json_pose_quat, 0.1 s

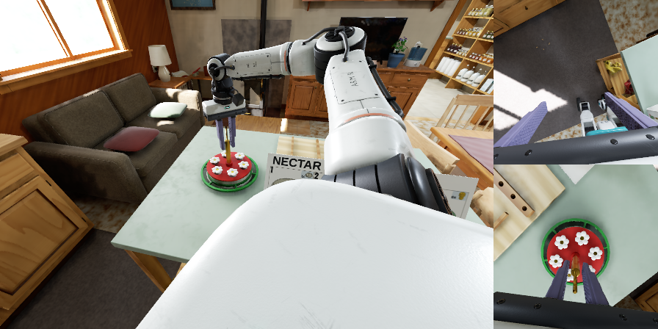R 442 -549 140, 0 -1 -100, 58 82 0, 28. L 464 177 409, 0 0 -100, 0 -100 0, 128. Base. Head -62 40. Camera 110 -75 525, 36 -68 -64, -88 -47 0
{"right": {"position": [0.442, -0.549, 0.140], "rotation": [0.002, 0.302, 0.953, -0.002], "gripper": 0.028}, "left": {"position": [0.464, 0.177, 0.409], "rotation": [0.000, 1.000, 0.000, 0.000], "gripper": 0.128}, "base": [0.000, 0.000, 0.000], "head": [-1.082, 0.697]}

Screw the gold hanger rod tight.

{"right": {"rotation": [0.002, 0.304, 0.953, -0.002], "gripper": 0.000}, "head": [-1.081, 0.697]}
